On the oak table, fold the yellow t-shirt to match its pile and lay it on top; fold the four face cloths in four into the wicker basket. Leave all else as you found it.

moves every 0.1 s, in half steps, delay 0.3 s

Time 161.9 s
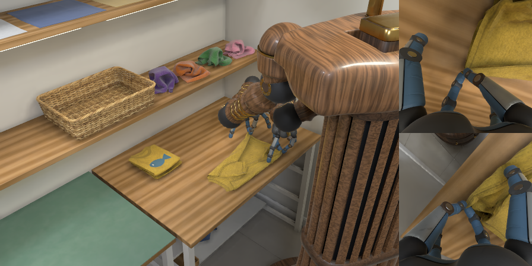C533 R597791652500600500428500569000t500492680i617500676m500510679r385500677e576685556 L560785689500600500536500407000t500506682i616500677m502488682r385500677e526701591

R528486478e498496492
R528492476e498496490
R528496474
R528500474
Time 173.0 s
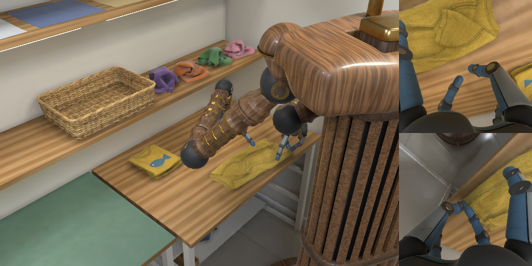C533 R605783647498600501428498569000t500491680i616500677m500510679r385500677e574682551 L521764637500600500459500409024t500522679i646500658m500479679r354500657e489712540

R482506524480500480500
R482510520480500482500
R482512520482500482500
R484514518484500482500
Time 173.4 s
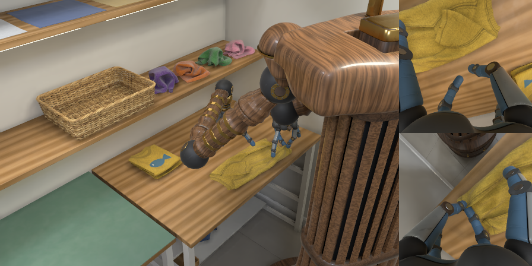C533 R601783652515598486430521568000t500491680i616500677m500509679r385500677e575681564 L521764637500600500459500409024t500522679i646500658m500479679r354500657e489712539

R486514516484500484500
R488514514484500486500
R490514514486500488500
R492512512490500490500
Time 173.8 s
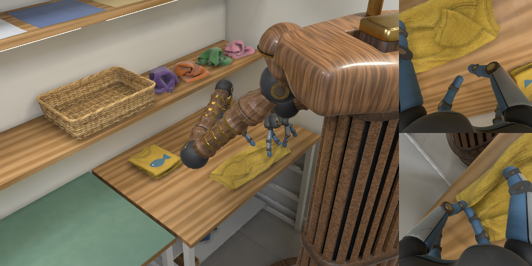C533 R597785656530591472435541563000t500491680i616500677m500509679r385500677e579683579 L521764637500600500459500409024t500522679i646500658m500479679r354500657e489712539

R494508508492500492500
R498504502494500496500
R500500500
hold
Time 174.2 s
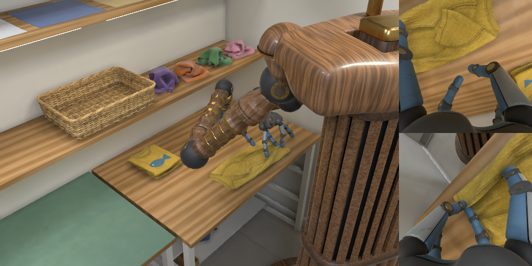C533 R595788659539584462440555558000t500491680i616500677m500509679r385500677e586684593 L521764637500600500459500409024t500522679i646500658m500479679r354500657e489712539

hold
hold
hold
Rm500456463
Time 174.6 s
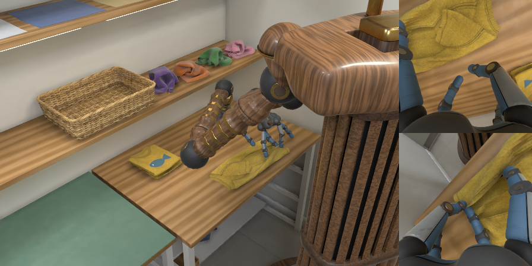C533 R594789660541582460441558557000t500491680i616500677m500509679r385500677e588684597 L521764637500600500459500409024t500522679i646500658m500479679r354500657e489712539

R500494500t500526481i507500497m500466473r493500497
R500492500t500506492i520500489m500489490r483500491
R500492502t500490498i522500487m500509499r478500487
R500492502t500487499i522500484m500514501r476500483
R500492500t500487500i514500489m500517503r485500489
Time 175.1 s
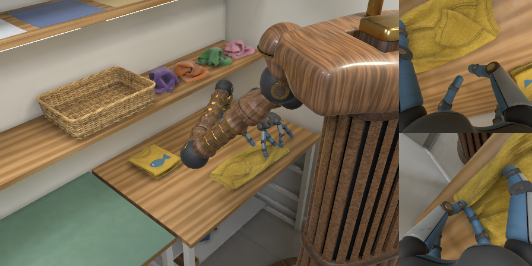C533 R594788660541582460441557557000t500491680i619500675m500509678r381500676e588684597 L521764637500600500459500409024t500522679i646500658m500479679r354500657e489712539

Rt500494501m500509503r491500492e502492512
Rm500503501r497500497
Rt500501501
R502500498m500499500
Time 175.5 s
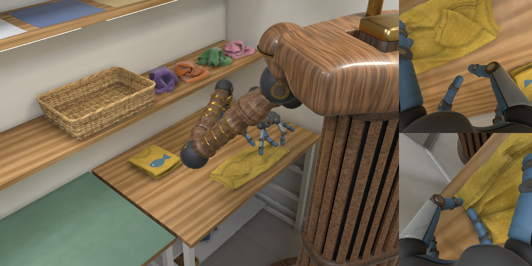C533 R593787661541582460441557557024t500477678i644500659m500521678r356500659e588684598 L521764637500600500459500409024t500522679i646500658m500479679r354500657e489712539

hold
R502498500502498502500t500495500m500505501
R500494500504494504500t500490500m501513501
R498490500506490508500t500485500m501521500
R500486502508486510500t500487500m500516500
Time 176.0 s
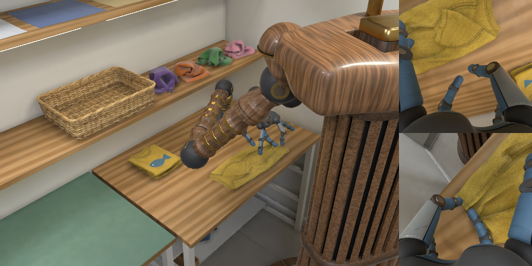C533 R593787661541582460441557557024t500478679i645500658m500521679r354500658e588683598 L521764637500600500459500409024t500522679i646500658m500479679r354500657e489712539

R498486502510484512500m500508500
R496484502512482512500
R498484502512480514500
R498484502512478516500
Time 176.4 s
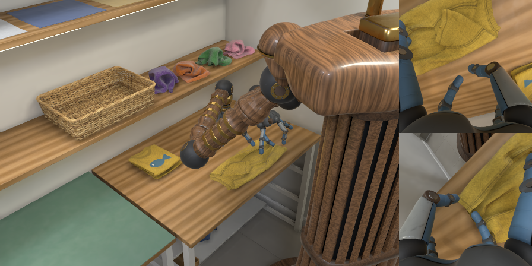C533 R593786662539586466434552555055t500464679i645500658m500538679r354500658e584682592 L521764637500600500459500409024t500522679i646500658m500479679r354500657e489712539

R498484502514478516500e480494452
R498482500514478516500e480492448
R500482496514476516500e484496446
R504482494514476518500
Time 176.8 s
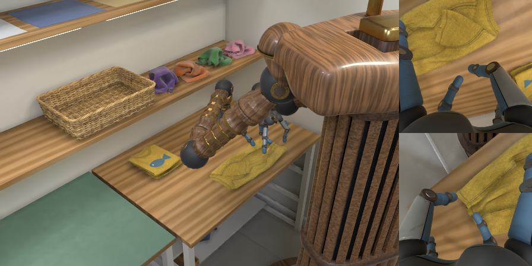C533 R591783663533592480421539548060t500460679i645500658m500540679r354500657e579681579 L521764637500600500459500409024t500522679i646500658m500479679r354500657e489712539

R506482492514476518500
R508484490514476518500
R508486488514476516500
R510486486514478516500
